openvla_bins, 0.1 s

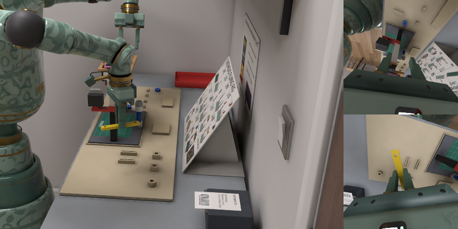R -151 24 1401, -3 92 39, -40 -37 84, 15. L -162 -261 1803, -3 100 0, 100 3 6, 47. Base. Camera 741, 4 -92 -39

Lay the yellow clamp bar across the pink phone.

127 109 132 128 132 129 0 127 144 135 128 128 128 110 128 128 128
